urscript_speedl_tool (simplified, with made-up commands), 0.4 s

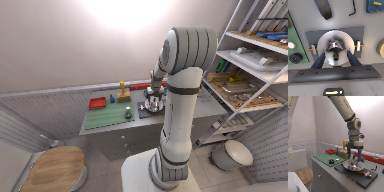R 81 554 513, 0 100 0, 99 0 16, 72. Base. Camera 664, 0 70 71, 100 0 0

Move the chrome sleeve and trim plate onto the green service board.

speedl(in_tool([0.001, 0.000, 0.012, 0.00, 0.00, 0.00]), a=5)
rq_move(88)
set_base([0.000, 0.000, 0.000])
